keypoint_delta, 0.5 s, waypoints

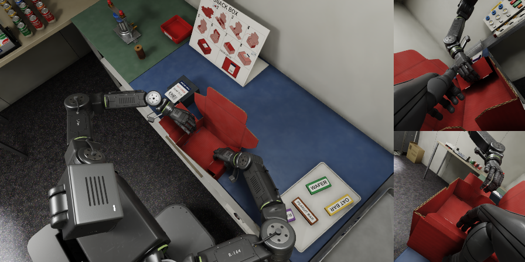R -27 1081 364, -18 98 -2, -69 -11 71, 52, tips 12 7 105, 17 71 106, 4 71 105, -11 71 102, -23 74 92. L -163 1032 508, 32 92 -23, -82 39 42, 0, tips 46 -87 62, 18 -61 106, 3 -62 104, -10 -53 104, -29 -49 92. Base. Camera 1979, -11 90 43, 99 12 0

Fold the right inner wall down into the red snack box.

R499505500491498508512503487t500507500i500497500m500499501r500498500l500494499 L483501514510495492510493493i500500499m500500500r500500500l500500500 B500499500
